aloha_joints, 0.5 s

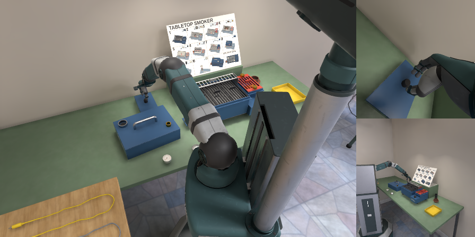R joints 61 67 62 14 0, 431 -642 92, 0 0 -100, 48 -88 0, 35, tips 15 22 124, 24 71 125, 6 72 125. Torso joints 650. Base. Camera 133 456 960, 7 -72 -69, -100 -7 -3
[1.067, 1.168, 1.076, 0.252, -0.001, 0.36, 0.015, 0.022, 0.124, 0.024, 0.071, 0.125, 0.006, 0.072, 0.125, 0.650, 0.000, 0.000, 0.000]

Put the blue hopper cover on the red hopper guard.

[1.067, 1.238, 1.035, 0.223, 0.000, 0.36, 0.015, 0.021, 0.124, 0.024, 0.072, 0.125, 0.006, 0.072, 0.125, 0.650, 0.000, 0.000, 0.000]
